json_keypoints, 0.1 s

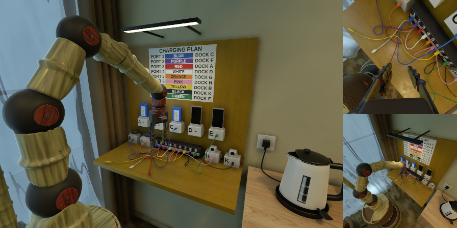R 553 -25 168, 9 8 -99, 79 -61 2, 49. Base. Camera -181 -457 552, 87 42 -26, 43 -90 0
{"arm": {"points": [542.4, -35.2, 287.5, 525.3, -3.8, 167.8, 580.2, -46.4, 169.0]}, "base": [0.0, 0.0, 0.000]}

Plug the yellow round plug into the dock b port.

{"arm": {"points": [531.2, 15.1, 273.1, 507.7, 42.9, 153.6, 569.1, 10.5, 154.2]}}
